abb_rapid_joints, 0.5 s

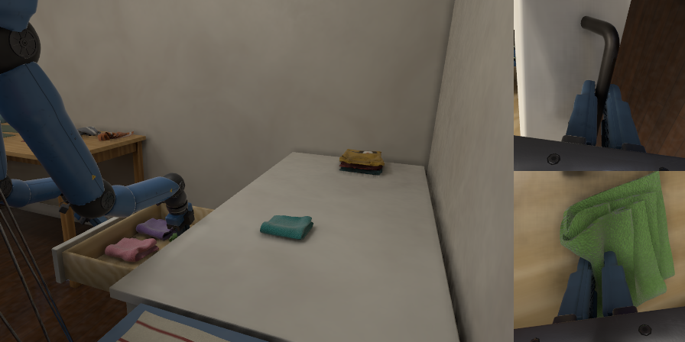R joints -25 19 66 1 -68 89, 561 15 709, 26 14 -96, 86 43 29, 12. L joints 40 -9 87 50 -94 -17, 377 243 714, 35 -70 -62, -28 56 -78, 12. Torso joints 651. Base. Camera -40 -989 1287, 65 70 -28, 74 -68 2
T_ROB_R: MoveAbsJ [-25.4,19.2,66.3,0.7,-68.4,88.7], vmax, fine, tool0;
T_ROB_R: g_MoveTo 12.3;
T_ROB_L: MoveAbsJ [40.2,-8.6,87.2,49.8,-93.6,-17.5], vmax, fine, tool0;
T_ROB_L: g_MoveTo 11.8;
Set_torso [650.9];
Set_base [0.0,0.0,0.0];

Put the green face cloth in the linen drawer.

T_ROB_R: MoveAbsJ [-25.7,23.7,59.8,-0.1,-72.0,89.6], vmax, fine, tool0;
T_ROB_R: g_MoveTo 50.3;
T_ROB_L: MoveAbsJ [40.3,-8.6,87.0,49.1,-93.7,-18.5], vmax, fine, tool0;
T_ROB_L: g_MoveTo 0.0;
Set_base [-0.1,0.1,0.0];
